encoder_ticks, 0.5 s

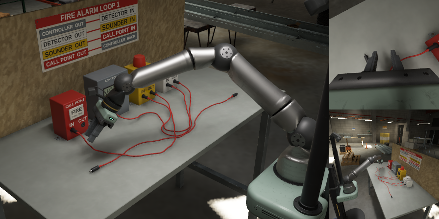R joints -4 52 55 74 -36 37 -10, 620 462 101, 27 55 -79, 90 -43 0, 32. Torso joints 461. Camera -378 1215 857, 58 -67 -47, -76 -66 0
2006,2642,2668,2889,1643,2464,1931,32,461

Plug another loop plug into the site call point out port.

2032,2721,2778,2866,1663,2574,1690,32,461
